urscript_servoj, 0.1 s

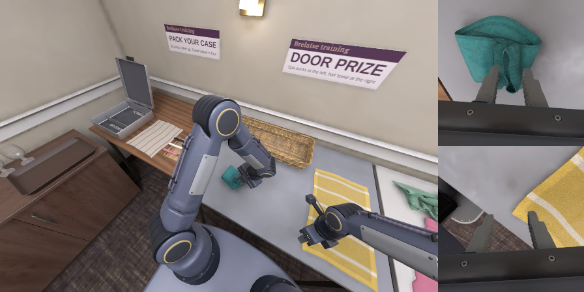R joints -1 15 7 136 -37 38 -8, 301 -190 894, 0 0 -100, 73 -68 0, 44. L joints -26 47 -2 109 -52 55 42, 421 126 856, 8 40 -91, -40 -83 -39, 30. Torso joints 506. Base. Camera 42 38 1518, 59 33 -74, 49 -87 0
servoj([-0.0191, 0.2682, 0.1254, 2.3656, -0.6449, 0.6647, -0.1385]) # right
rq_move(153) # right
servoj([-0.4493, 0.8155, -0.0286, 1.8977, -0.9067, 0.9535, 0.7300]) # left
rq_move(185) # left
set_torso([0.506])
set_base([0.000, 0.000, 0.0000])

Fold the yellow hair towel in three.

servoj([0.0270, 0.2688, 0.1437, 2.3805, -0.6579, 0.6480, -0.3149]) # right
servoj([-0.4942, 0.7679, 0.0061, 1.8929, -0.8536, 1.0264, 0.7144]) # left
rq_move(153) # left
set_base([0.000, 0.000, 0.0002])
